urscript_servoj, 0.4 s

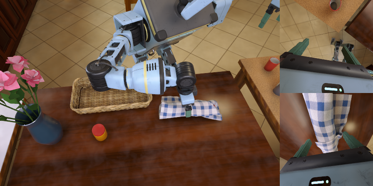R joints 142 48 -91 111 -77 84 -5, 515 -179 84, 7 19 -98, -93 37 0, 105. L joints 35 122 33 113 131 -100 37, 387 365 252, 0 0 -100, 0 -100 0, 110. Torso joints 214. Base. Camera 789 -528 760, -51 24 -83, 44 90 -2
servoj([2.4753, 0.8334, -1.5913, 1.9381, -1.3498, 1.4576, -0.0823]) # right
rq_move(11) # right
servoj([0.6148, 2.1219, 0.5739, 1.9720, 2.2825, -1.7487, 0.6490]) # left
rq_move(0) # left
set_torso([0.214])
set_base([0.000, 0.000, 0.0000])

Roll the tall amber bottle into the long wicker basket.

servoj([2.3726, 0.8198, -1.6276, 1.9563, -1.4584, 1.3625, -0.0613]) # right
rq_move(52) # right
